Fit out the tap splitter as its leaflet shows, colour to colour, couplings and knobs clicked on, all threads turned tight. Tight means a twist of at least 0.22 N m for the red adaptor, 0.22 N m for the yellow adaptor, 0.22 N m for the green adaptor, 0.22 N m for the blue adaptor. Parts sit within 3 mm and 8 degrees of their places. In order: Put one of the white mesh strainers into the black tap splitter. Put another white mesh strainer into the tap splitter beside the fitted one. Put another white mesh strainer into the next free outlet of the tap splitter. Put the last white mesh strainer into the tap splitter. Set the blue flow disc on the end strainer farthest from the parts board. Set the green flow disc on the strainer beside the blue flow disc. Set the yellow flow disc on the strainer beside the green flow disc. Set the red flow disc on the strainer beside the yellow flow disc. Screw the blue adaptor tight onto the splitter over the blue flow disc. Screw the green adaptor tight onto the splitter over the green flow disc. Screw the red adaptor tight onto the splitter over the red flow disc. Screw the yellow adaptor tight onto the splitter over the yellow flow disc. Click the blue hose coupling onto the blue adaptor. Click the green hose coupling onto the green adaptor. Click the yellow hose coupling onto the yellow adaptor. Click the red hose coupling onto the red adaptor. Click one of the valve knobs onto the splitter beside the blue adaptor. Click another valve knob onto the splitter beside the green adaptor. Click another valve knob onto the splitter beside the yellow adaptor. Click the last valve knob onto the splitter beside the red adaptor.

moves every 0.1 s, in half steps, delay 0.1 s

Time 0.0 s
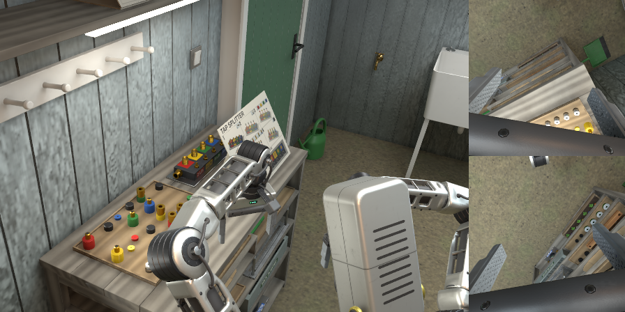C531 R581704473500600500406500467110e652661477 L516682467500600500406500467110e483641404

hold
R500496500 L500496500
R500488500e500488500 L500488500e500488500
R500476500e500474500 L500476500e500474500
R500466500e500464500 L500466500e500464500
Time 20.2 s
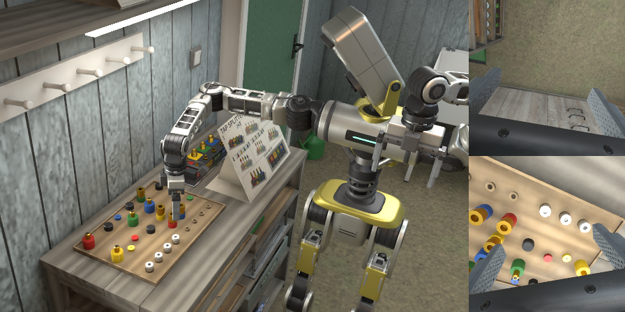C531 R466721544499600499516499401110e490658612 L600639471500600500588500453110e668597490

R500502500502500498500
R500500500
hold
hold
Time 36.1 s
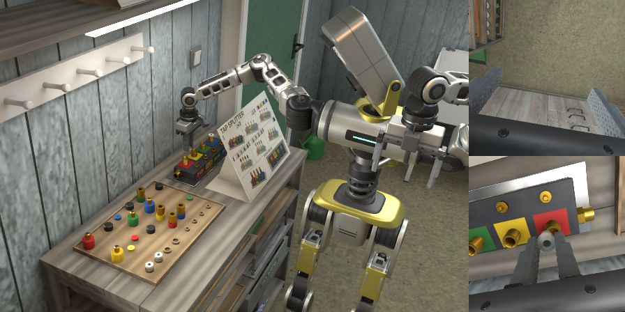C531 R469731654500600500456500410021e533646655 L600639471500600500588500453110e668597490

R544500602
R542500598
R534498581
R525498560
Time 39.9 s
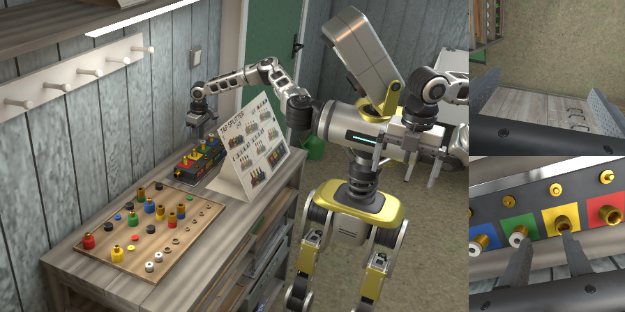C531 R474734669500600500454500411038e540649657 L600639471500600500588500453110e668597490

R458506398500512500500
R462504397500512500500
R469506393500514500500
R475506392500514500500
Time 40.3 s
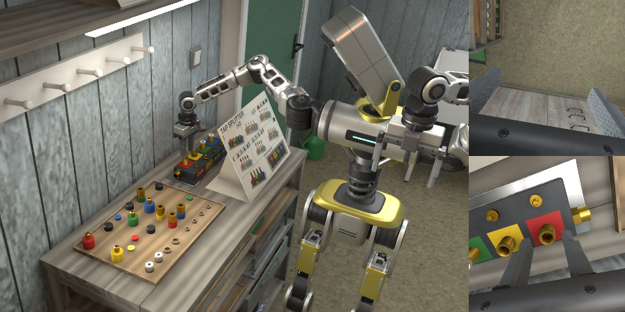C531 R466735646500600500447500415038e530647654 L600638471500600500588500453110e668597490

R481504391498514500500e458508479
R487504392498516500500
R491504390500516500500
R493506390500516500500
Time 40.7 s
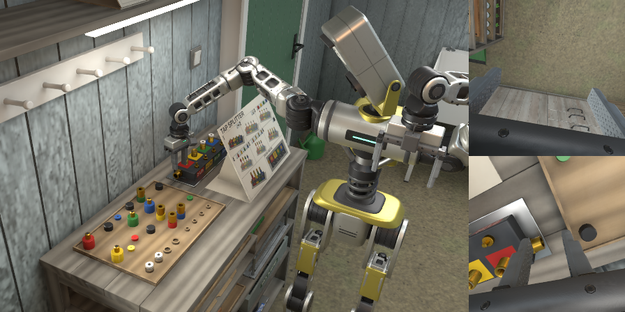C531 R461736622500600500438500422038e520648648 L600638471500600500588500453110e668597490

R493506390500516500500
R493506390500516500500
R493504390500516502500
R494504388498516502500
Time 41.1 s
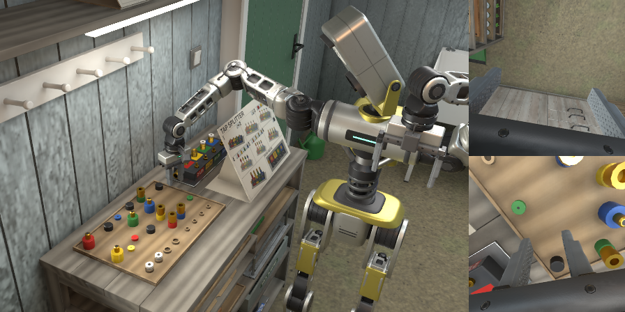C531 R460737601500600501430501429038e508649640 L600639471500600500588500453110e668597490

R493506390498516500500
R493506390500516500500
R493504390500514500500
R493504390500514500500
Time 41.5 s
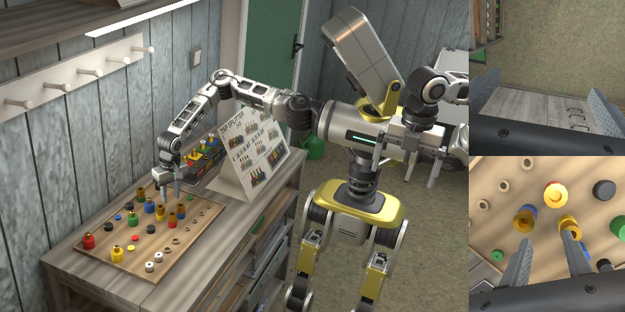C531 R459738573500600500421500439038e497654627 L600638471500600500588500453110e668597490

R494504388500514500500
R494506388500512500500
R493506390500510502500e473516412
R493504390498508502500e479516407
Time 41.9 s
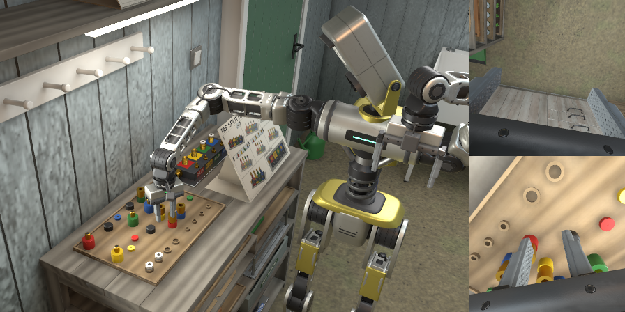C531 R458739552501600501416501446038e489660609 L600638471500600500588500453110e668597490

R493502394498506502500e485518406
R497506413500504500500e494516421
R496504435e498510437
R498500466
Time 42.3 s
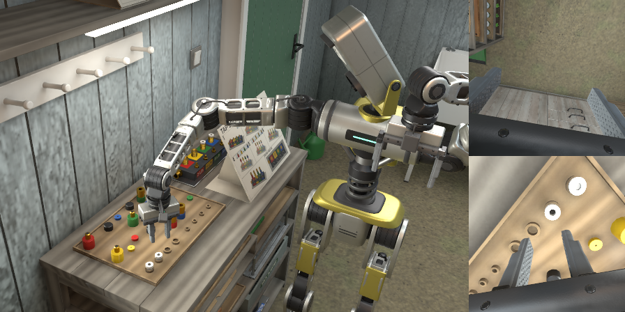C531 R456740528500600500413500451038e485664588 L600639471500600500588500453110e669597490

hold
hold
hold
hold
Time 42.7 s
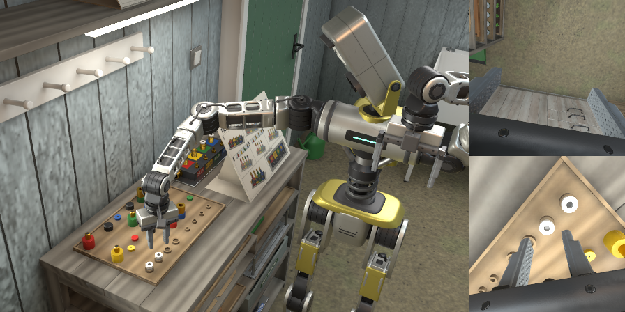C531 R456740522500600500412500452038e485664584 L600638471500600500588500453110e668597490

hold
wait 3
R500530500
R500556500
R500552500
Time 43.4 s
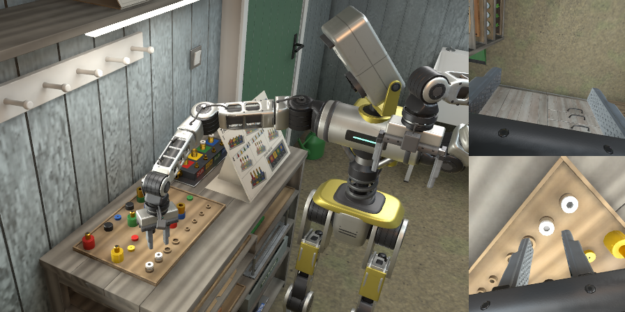C531 R456743522500600500412500452038e486665584 L600638471500600500588500453110e668597490

R500534498
R500520500
R500510500
R500504500
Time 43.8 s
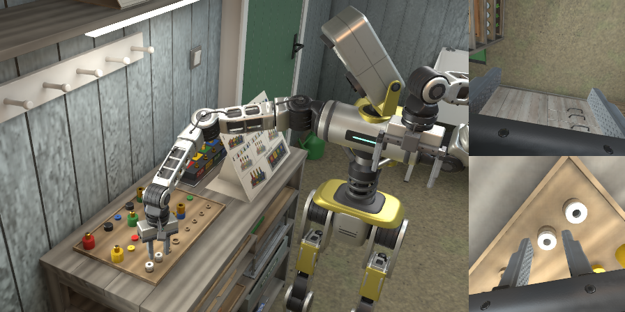C531 R456751522500600500413500452038e486669581 L600638471500600500588500453110e668597490

hold
R500500500500500500480
hold
hold
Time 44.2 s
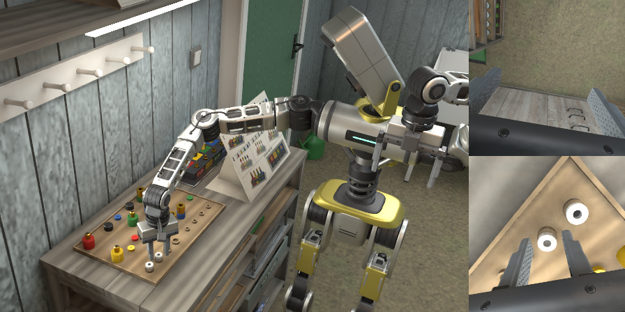C531 R456752522500600500413500452032e486669581 L600639471500600500588500453110e668597490

hold
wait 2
R500476500
R500450500
R500426504
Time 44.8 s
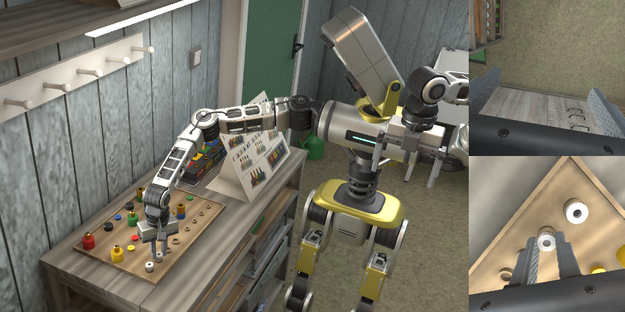C531 R456750522500600500413500451022e486668582 L600639471500600500588500453110e668597490

R501416512
R503436539500498500500
R504468567500496500500
R505488589500494498500
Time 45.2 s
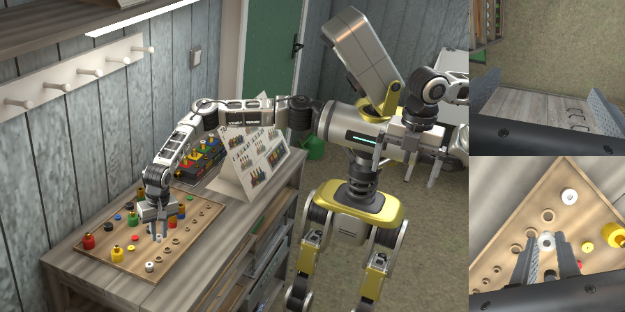C531 R456734526499600500413499451022e485662590 L600639471500600500588500453110e668597490

R508496602500490498500
R507500606500488500500
R507500608502488500500
R507498608502486498500
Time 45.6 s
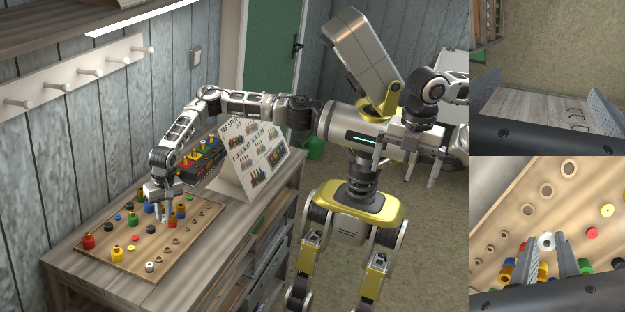C531 R457733544500600499416499446022e489659610 L600639471500600500588500453110e668597490

R507498606500486498500
R507500606500484500500e543482576
R507500608500484500500e548486570
R507498606500484500500e550488565
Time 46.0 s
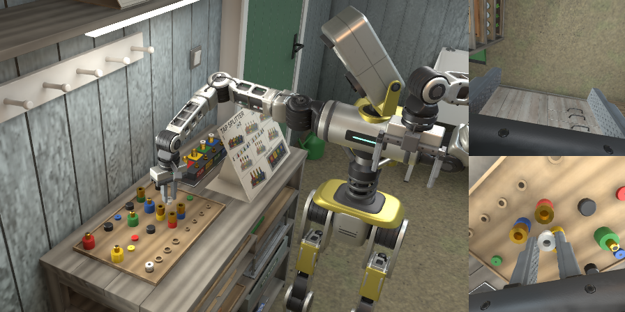C531 R459733571500600500423500436022e498654627 L600639471500600500588500453110e668597490

R507498606500484500500
R507500606502482498500
R507500608502482498500
R507498608500484500500
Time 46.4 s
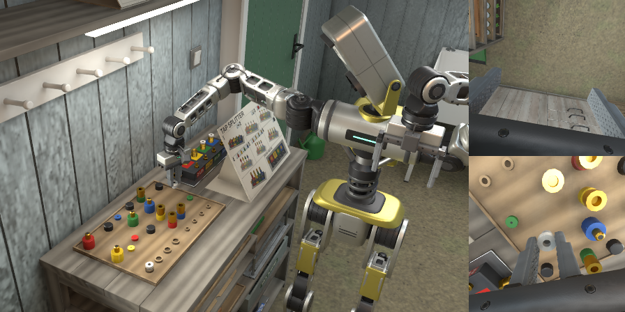C531 R461732594500600500432500427022e509651641 L600639471500600500588500453110e669597490

R509498608500484500500e554494539
R509498606500484500500
R511498604500484500500
R517498605502484500500
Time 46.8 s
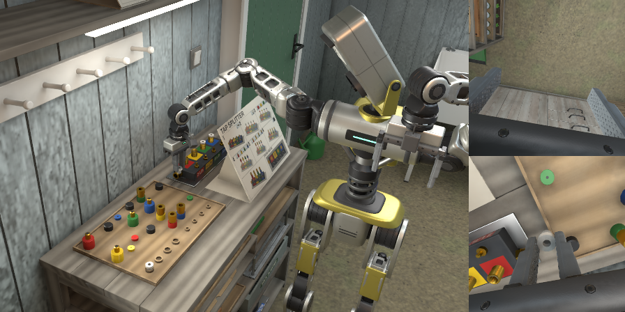C531 R462732618500600500441500419022e521649649 L600639471500600500588500453110e669597490

R521498605502486500500
R523498606502486500500e550506522
R523500604500488500500e546512520
R524500602500490500500
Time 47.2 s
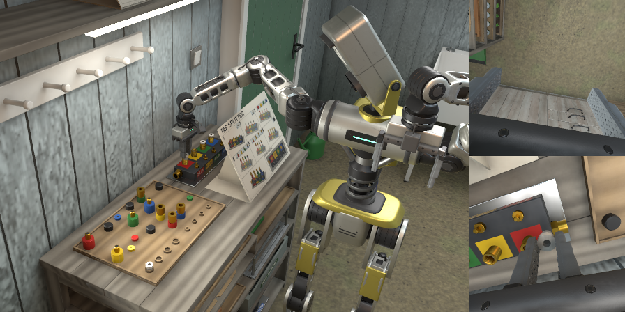C531 R467731641500600500451500413022e532648655 L600639471500600500588500453110e668597490

R524498600500492500500
R520498581
R515500558
R508500531502498498500
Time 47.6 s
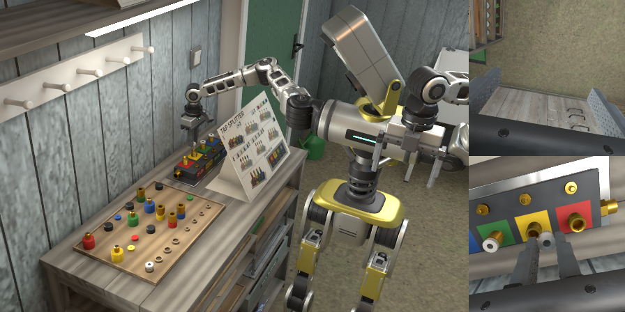C531 R472731662500600499456499410022e539650657 L600639471500600500588500453110e669596490

hold
R498500500
hold
R500502500
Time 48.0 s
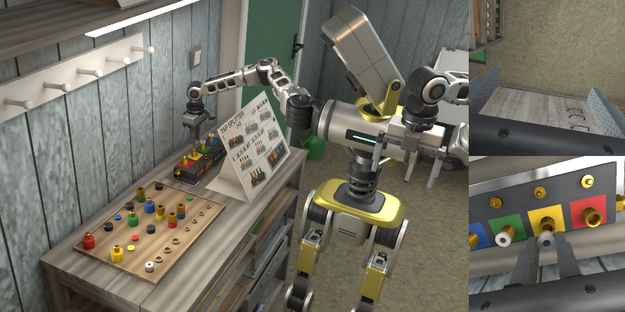C531 R473731666500600500456501410022e539650657 L600639471500600500588500453110e669596490

R498514500
R498528500
R498530500
R500524500500500502500
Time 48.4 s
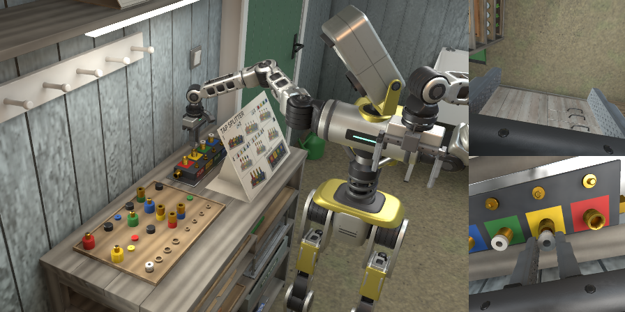C531 R472735666501600500456500410022e538652657 L600639471500600500588500453110e669596490

R500520500
R500518500
R500516500
R500512500
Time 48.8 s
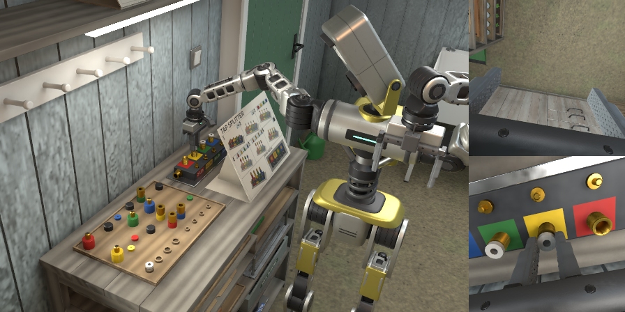C531 R472739666500600500456500410022e538655657 L600638471500600500588500453110e669596490

hold
hold
hold
R500500500500500500512
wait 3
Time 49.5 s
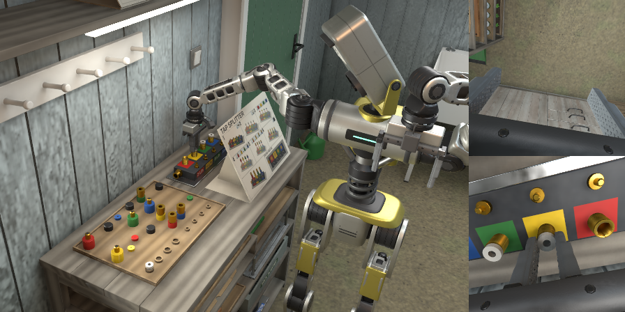C531 R472741666500600500456500410022e537656657 L600639471500600500588500453110e669596490

hold
hold
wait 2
R498478498500500500504
R497460490
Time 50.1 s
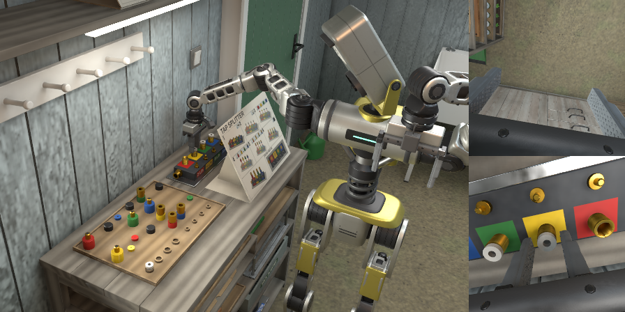C531 R472741666500600500456500410034e538656657 L600639471500600500588500453110e669596490

R488464464
R477480439
R468494417500502498500
R466502403
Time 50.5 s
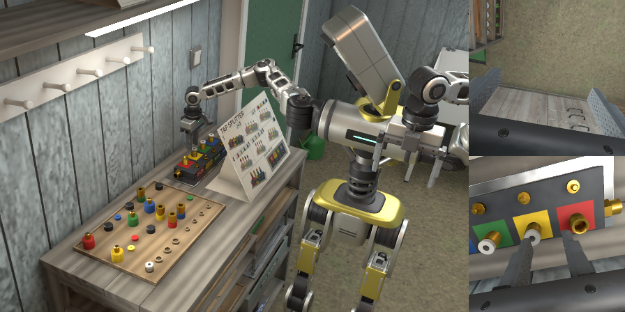C531 R470734659499600500456500410038e537651657 L600638471500600500588500453110e669596490

R468504397500504500500
R475504396
R481506395498504500500
R483506395498504500500e460510479
